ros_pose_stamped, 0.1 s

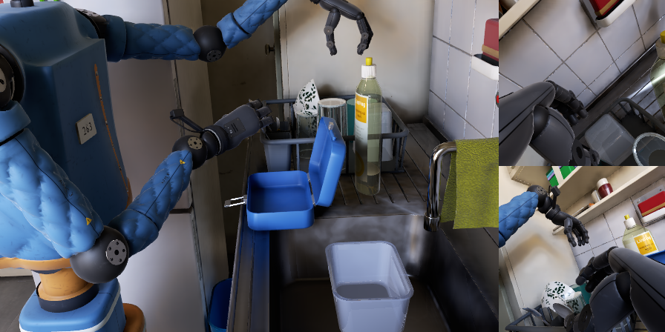R 411 239 171, 14 95 -27, 88 0 47, 44, tips 17 16 124, 26 77 125, 6 77 124, -15 78 121. L 660 365 293, 0 0 -100, -99 14 0, 48, tips 17 -15 123, 26 -78 124, 6 -79 125, -15 -79 121. Camera 483 -934 526, -6 92 -38, 100 4 -7
right_pose: {position: {x: 0.4109, y: 0.2388, z: 0.1714}, orientation: {x: -0.454, y: -0.656, z: -0.542, w: 0.265}}
right_gripper: {position: 0.0442}
right_thumb: {thumb_x: 0.0172, thumb_y: 0.0164, thumb_z: 0.1236}
right_index: {index_x: 0.0263, index_y: 0.0772, index_z: 0.1247}
right_middle: {middle_x: 0.0056, middle_y: 0.0769, middle_z: 0.1244}
right_ring: {ring_x: -0.0153, ring_y: 0.0778, ring_z: 0.1214}
left_pose: {position: {x: 0.6600, y: 0.3645, z: 0.2932}, orientation: {x: 0.655, y: -0.756, z: 0.001, w: 0.001}}
left_gripper: {position: 0.0476}
left_thumb: {thumb_x: 0.0170, thumb_y: -0.0146, thumb_z: 0.1233}
left_index: {index_x: 0.0264, index_y: -0.0785, index_z: 0.1244}
left_middle: {middle_x: 0.0056, middle_y: -0.0791, middle_z: 0.1246}
left_ring: {ring_x: -0.0155, ring_y: -0.0793, ring_z: 0.1211}

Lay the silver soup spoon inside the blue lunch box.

right_pose: {position: {x: 0.4145, y: 0.2608, z: 0.1629}, orientation: {x: -0.454, y: -0.656, z: -0.542, w: 0.264}}
right_gripper: {position: 0.0352}
right_thumb: {thumb_x: 0.0172, thumb_y: 0.0207, thumb_z: 0.1236}
right_index: {index_x: 0.0264, index_y: 0.0731, index_z: 0.1247}
right_middle: {middle_x: 0.0056, middle_y: 0.0728, middle_z: 0.1244}
right_ring: {ring_x: -0.0143, ring_y: 0.0718, ring_z: 0.1214}
left_pose: {position: {x: 0.6601, y: 0.3647, z: 0.2930}, orientation: {x: 0.655, y: -0.756, z: 0.001, w: 0.001}}
left_gripper: {position: 0.0480}
left_thumb: {thumb_x: 0.0170, thumb_y: -0.0144, thumb_z: 0.1233}
left_index: {index_x: 0.0260, index_y: -0.0784, index_z: 0.1244}
left_ring: {ring_x: -0.0151, ring_y: -0.0795, ring_z: 0.1211}
